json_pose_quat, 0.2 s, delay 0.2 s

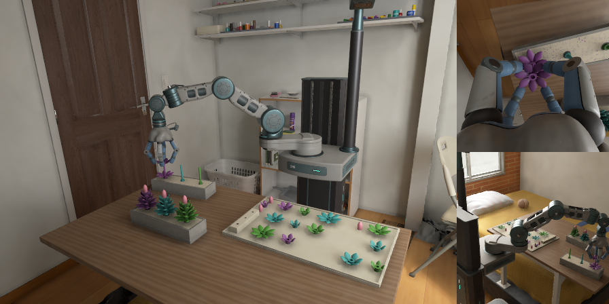R 484 -516 140, 1 -1 -100, 77 64 0, 58, tips 0 -39 158, 39 0 158, 0 37 157, -38 0 157. Base. Camera 1450 539 601, -78 -55 -30, -57 82 -4
{"arm": {"position": [0.484, -0.516, 0.140], "rotation": [0.007, 0.427, 0.904, -0.005], "gripper": 0.058, "thumb": [0.000, -0.039, 0.158], "index": [0.039, 0.000, 0.158], "middle": [0.000, 0.037, 0.157], "ring": [-0.038, 0.000, 0.157]}, "base": [0.000, 0.000, 0.000]}

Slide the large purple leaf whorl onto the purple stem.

{"arm": {"position": [0.483, -0.516, 0.106], "rotation": [0.008, 0.427, 0.904, 0.003], "gripper": 0.055, "thumb": [0.000, -0.038, 0.157], "index": [0.036, 0.000, 0.157], "middle": [0.000, 0.036, 0.157], "ring": [-0.036, 0.000, 0.158]}}
